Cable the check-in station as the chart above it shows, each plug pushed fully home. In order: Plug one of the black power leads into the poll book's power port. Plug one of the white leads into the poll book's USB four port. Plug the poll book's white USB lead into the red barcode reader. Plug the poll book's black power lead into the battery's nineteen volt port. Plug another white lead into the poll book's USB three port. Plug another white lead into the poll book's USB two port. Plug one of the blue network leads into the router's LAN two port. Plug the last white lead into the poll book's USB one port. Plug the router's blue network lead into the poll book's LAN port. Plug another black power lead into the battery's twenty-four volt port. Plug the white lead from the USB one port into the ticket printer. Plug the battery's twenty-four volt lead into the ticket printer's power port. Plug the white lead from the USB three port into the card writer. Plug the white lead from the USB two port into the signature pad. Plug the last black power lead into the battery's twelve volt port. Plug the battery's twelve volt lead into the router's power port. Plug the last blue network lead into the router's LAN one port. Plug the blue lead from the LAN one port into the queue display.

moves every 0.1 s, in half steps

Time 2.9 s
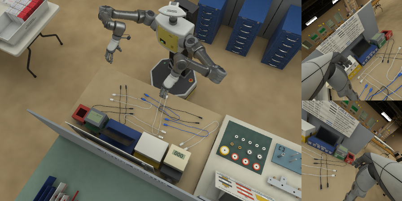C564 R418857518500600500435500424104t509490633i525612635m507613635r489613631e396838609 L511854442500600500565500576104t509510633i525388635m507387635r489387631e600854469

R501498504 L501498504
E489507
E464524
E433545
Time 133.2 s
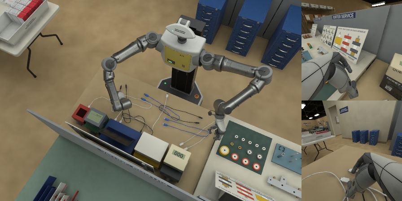C564 R400945472436577507511500599014t516530622i518572624m507547580r489544571e406855500 L587900372455585472446499584015t516471622i518427624m507453580r489456571e667830451

R496510513
hold
hold
R482516505
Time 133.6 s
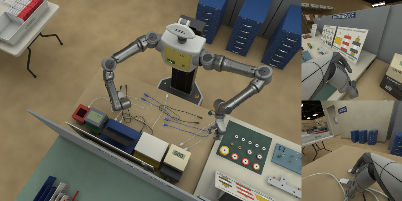C564 R399947474436577508513500599014t516530622i518572624m507547580r489544571e406856501 L587900372455585472446499584015t516471622i518427624m507453580r489456571e667830451

R466534509
R469538509
R482530505
R495514503
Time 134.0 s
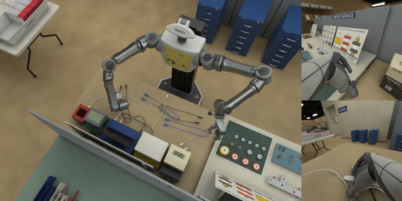C564 R393954474436577508513500599014t516530622i518572624m507547580r489544571e406860501 L587900372455585472446499584015t516471622i518427624m507453580r489456571e667830451

hold
hold
hold
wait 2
Ri500499500
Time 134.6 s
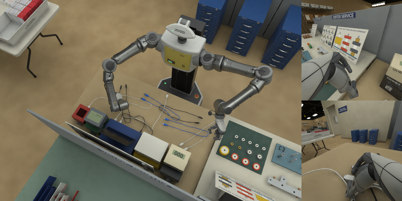C564 R394954474436577508513500599013t516530622i518572624m507547580r489544571e406861501 L587900372455585472446499584015t516471622i518427624m507453580r489456571e667830451

R501502502t500504500i500496500
Rt501505500i501495500
Ri501495500
Rt501505500i500495500
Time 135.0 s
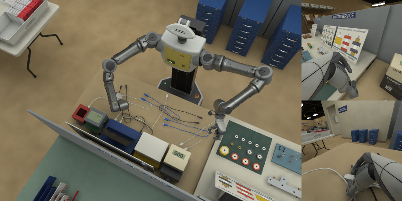C564 R394954474436577508513500599007t517533622i519567624m507547580r489544571e406861501 L587900372455585472446499584015t516471622i518427624m507453580r489456571e667830451

Rt501505500i500495500
Rt500501500i500499500
Rt500506498i501494497m500500498r500500499
Rt501511496i502489495m500500496r500500497
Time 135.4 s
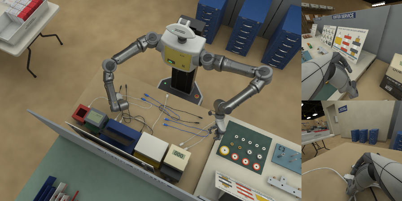C564 R394954474436577508513500599005t517535622i519565624m507547580r489544571e406861501 L587900372455585472446499584015t516471622i518427624m507453580r489456571e667830451

Rt501514495i502486493
Rt501514495i502487494m500500497r500500497
Rt501513496m500500497r500500497
Rt501513496m500500497r500500497
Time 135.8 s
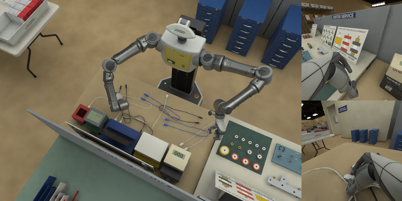C564 R394954474436577508512500599003t517536622i519563623m507547575r489544567e406861501 L587900372455585472446499584015t516471622i518427624m507453580r489456571e667830451

Rt501513496m500500497r500500497
Rt501513496m500500497r500501497
Rt501513496m500500497r500501497
Rt501513496m500500497r500501497
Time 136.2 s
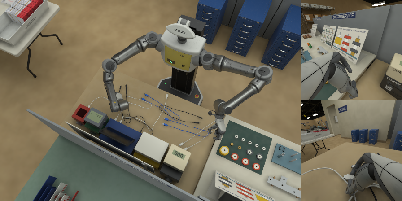C564 R394954474436577508512500599003t517536622i519563623m507547571r489545563e406861501 L587900372455585472446499584015t516471622i518427624m507453580r489456571e667830451

Rt501513496m500501497
Rt502515494i503486493r500501498
R499484503500498500500t503527488i505476485m500501500r500501500
R499464503500496500500t505538479i508467474
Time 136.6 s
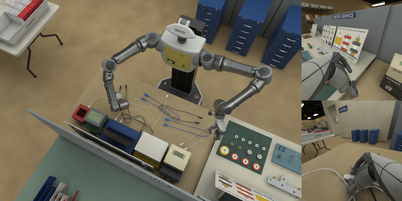C564 R394952474436577507511500599003t517536622i520563623m507548569r489546561e405860501 L587900372455585472446499584015t516471622i518427624m507453580r489456571e667830451

R502448504500484500500t506539478i508466472
R504444503500470500500t505539478m500500499r500500499
R514438493500454500500t505538478
R526432480500446500500t505536478
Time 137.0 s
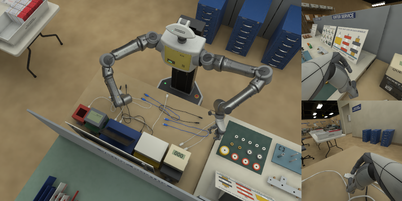C564 R396940472437577490485500599002t518539622i519566623m507548568r489546560e404849504 L587900372455585472446499584015t516471622i518427624m507453580r489456571e667830451

R543440462500442500500t505536478
R557456445501440502500t505535478i509462472r500501500e529452469
R569476430501438502500t505535478e539466453
R578490421500440500500t505536478
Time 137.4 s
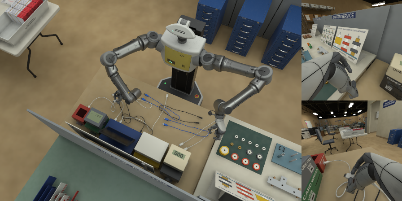C564 R409932458447577463443500582002t518539622i519566623m507548568r489547560e409838499 L587900372455585472446499584015t516471622i518427624m507453580r489456571e667830451

R584496414500446500500t505536478
R586500410500450500500t505536478
R579510405500456500500t505535478
R565522400497464499500t505535478
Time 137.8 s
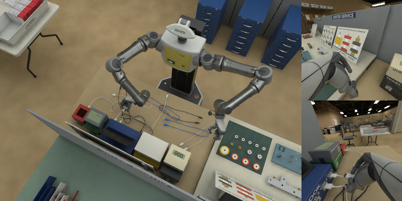C564 R427934437463577448418499558002t518539622i519566623m507548568r489547560e420838487 L587900372455585472446499584015t516471622i518427624m507453580r489456571e667830451

R540540407497474499500t505536478
R511552418499484498500t505536478
R489554436499492498500t505536478
R480546454497496499500t505535478
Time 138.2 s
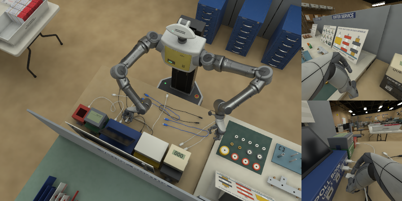C564 R430944420469577444413500549002t518539622i519566623m507548568r489547560e427847479 L587900372455585472446499584015t516471622i518427624m507453580r489456571e667830451

R483528477t505535478
R493510495t505535478
Rt505535478
Rt505535478
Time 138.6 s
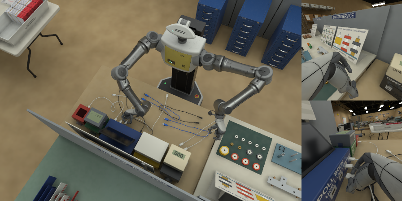C564 R429947418469577444412500548002t518539622i519566623m507548568r489547560e428850478 L587900372455585472446499584015t516471622i518427624m507453580r489456571e667830451

R497500504t505535478
Rt505536478
Rt505535478
R497500504t505535478
Rt505535478
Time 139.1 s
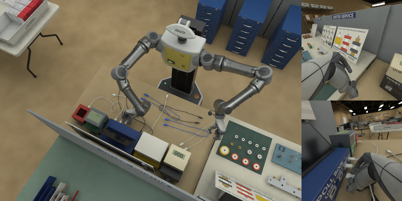C564 R428947418469576444413500548002t518539622i519566623m507548568r489547560e428850478 L587900372455585472446499584015t516471622i518427624m507453580r489456571e667830451

Rt505535478
Rt504535478
Rt504535478
R498498501498498501500t504535478
R498496496496494500500t504535478
R499496494493492499500t504535478
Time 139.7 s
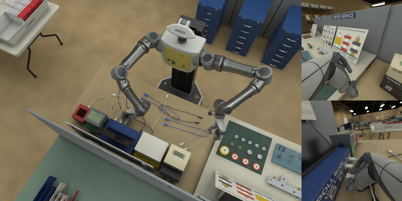C564 R428947417470576442412501547002t518539622i519566623m507548568r489547560e427850478 L587900372455585472446499584015t516471622i518427624m507453580r489456571e667830451

R498498496t504535478
R497498499t504535478
Rt504535478
Rt504535478
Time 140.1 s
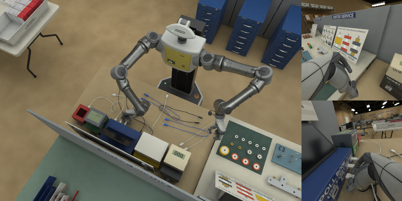C564 R428947416471574440411502545002t518539622i519566623m507548568r489547560e427850478 L587900372455585472446499584015t516471622i518427624m507453580r489456571e667830451

Rt504535478
Rt504535478
Rt504535478
Rt504535478
R501498502t504535478
Rt504535478
Rt504535478
Rt504535478
Rt504535478
Rt504535478
R501498502t504535478
Rt504535478
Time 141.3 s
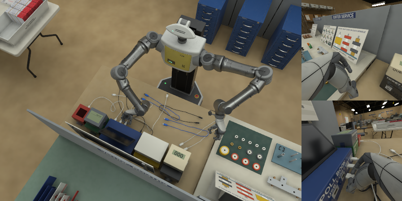C564 R428947416471575440411502545002t518539622i519566623m507548568r489547560e427850478 L587900372455585472446499584015t516471622i518427624m507453580r489456571e667830451

R500500500498498501500t504535478
R500500500t504535478
R500498500t504535478
R497498499t504535478
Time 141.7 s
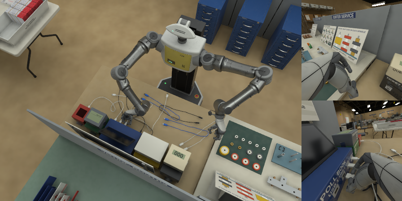C564 R428947416472574439410502544002t518539622i519566623m507548568r489547560e427850478 L587900372455585472446499584015t516471622i518427624m507453580r489456571e667830451

R496498497t504535478
R496498497t504535478
R496498497t504535478
Rt504535478
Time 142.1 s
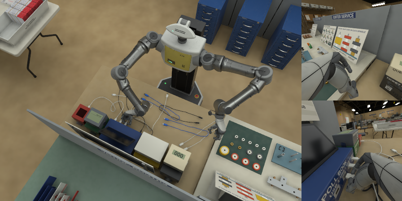C564 R428947415472574439410502544002t518539622i519566623m507548568r489547560e428850478 L587900372455585472446499584015t516471622i518427624m507453580r489456571e667830451

Rt504536477
Rt504536477i509462472
Rt504535477
Rt504535478
Rt504535478
R496498497t504535478
R495498494t504535478
R491498491t504535478
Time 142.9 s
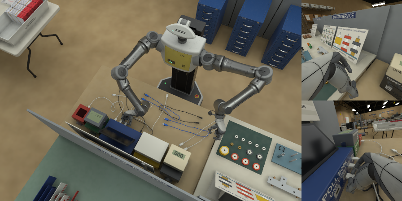C564 R428947415472574439410502544001t518540622i518567623m507548568r489547560e428850478 L587900372455585472446499584015t516471622i518427624m507453580r489456571e667830451

R489498488t504535478
R489498483t504535478
R487498480t503535478
Rt503535478
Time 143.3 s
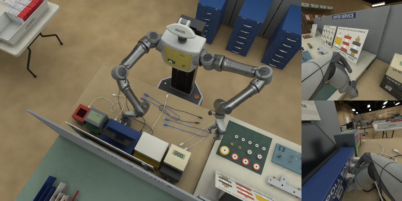C564 R427947413472574439410502544001t518540622i518567623m507548568r489547560e428851478 L587900372455585472446499584015t516471622i518427624m507453580r489456571e667830451

R490498489t505535479i509462473
Rt505535479
Rt505535479
Rt505535478
Rt505535478
R493498495t502519491i504478489 L486506507500502500500t500499500i500501500
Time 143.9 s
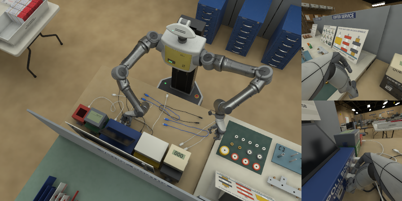C564 R427947413472574439410502544001t518540621i518567623m507548568r489547560e428851478 L588900372455585472446499584015t516471622i518427624m507453580r489456571e667830450

R499498503t500500501i500499500 L465518519500504500500t500493498i501507497m500500499r500500499
R503498505t500499500i499500500e505492497 L440530531500508500500t500498500i500502500m500500501r500501500
Ri499501500 L425538542498512501500t500494499i501506499m500500499r500500499
Rt500500499i500501499 L415544549499516503500t500502501i500499501m500500501r500500501
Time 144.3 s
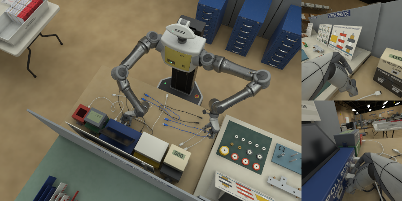C564 R427947413472574439410502544004t518538622i518569623m507548568r489547560e428850477 L576906377453585474451500587009t517467622i518431623m507453580r489457571e662833443

Rt500499500i500501500 L408550553499522503500
R504484512t499495500i499504500m500500501 L403552553497528504500
R510462524t499492500i499505500m500499506r500498505 L402552551497532504500t500501500
R518442543502498499500i499504500 L405550552498536505500e448538444
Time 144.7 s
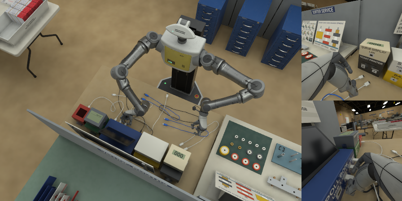C564 R428943415472574439410502544010t517534622i518573623m507548570r489546562e428847478 L556917388447583483469500595011t516469622i518430623m507453581r489457572e653840430

R524434564502494499500i500500501m499500507r500499506 L405552552498540505500e445538447
R506434580504490498500i500498500m499500506r500499506 L404552550499546507500
R472438589506484499500m500500505 L405556547499550507500
R442442589508482498500m500500503r500499503 L410558544499554507500
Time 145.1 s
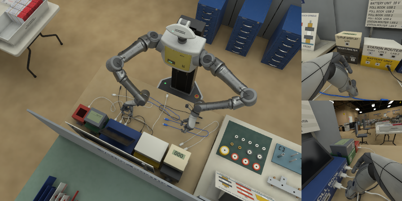C564 R429929430477576439407502537013t516530622i518573623m507547578r489544570e420832488 L535929399441581501501499600011t516469622i518430623m507453581r489457572e642849420

R425446586508480498500i500499500r500499502 L418558541500556509500
R417448584508480498500m500500501 L428554535502552508500e459548474
R416450580508480498500 L442546528501544506500e467546479
R416450580508480498500 L453540522501532506500e468550485
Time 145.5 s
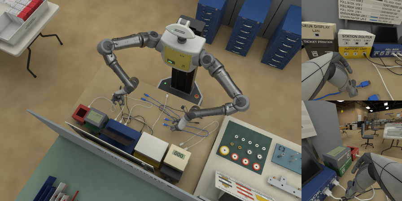C564 R413919448488579440402501522013t516530622i518572623m507547580r489543571e406819516 L519941408442578524538499592011t516469622i518430623m507453581r489457572e633859414

R417450579507482501500e451482674 L461536520500518504500e476556492
R419450578507482501500e458510689 L472524515e481548494
R418452577507482501500e474524692 L488510506e489524501
R423454572504482500500e490534676 Le497506499
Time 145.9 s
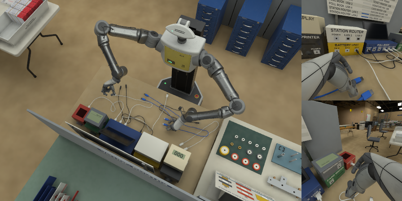C564 R395909464496583444400501508013t516530622i518572623m507547580r489543571e398819556 L513947411443577529545500589011t516469622i518430623m507453581r489457572e629868413

R431456563504484500500e505534648
R443464555505486502500e514528612
R454470542504488503500 L502500499
R470480529503492501500
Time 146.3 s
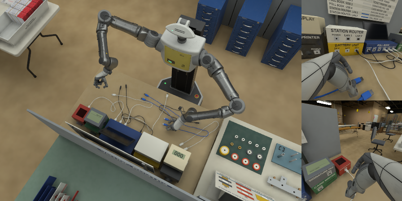C564 R383901476501585447400500498013t516530622i518572623m507547580r489543571e400825583 L513947411443577529545500589011t516469622i518430623m507453581r489457572e630868413

R487490514 L503500501500502500500
hold
hold
hold
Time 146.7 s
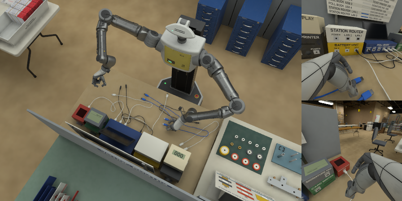C564 R381900477502585447400500496013t516530622i518572623m507547580r489543571e401826586 L513947411443577530546500589011t516469622i518430623m507453581r489457572e629867413

L501498502
hold
R503496501 L503498501
R504496500
hold
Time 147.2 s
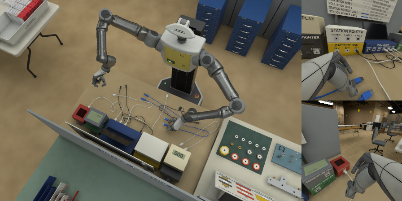C564 R381900477502585447400500496013t516530622i518572623m507547580r489543571e401826586 L513947411443577529546500589011t516469622i518430623m507453581r489457572e630867413

hold
hold
L487518509500498500500e492542502
L473536517e489576506
